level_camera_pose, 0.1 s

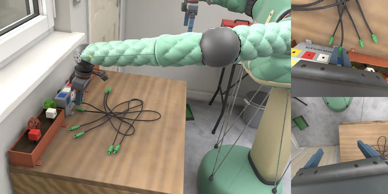R 244 408 1396, 0 100 0, 4 0 -100, 110. L -225 631 993, -17 99 2, -14 0 -99, 12. Camera 710, 4 51 86, 100 -8 0
R561602599500600500504500400110 L444658498483599502486500401012

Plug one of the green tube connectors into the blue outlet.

L441658499483599502486500401000
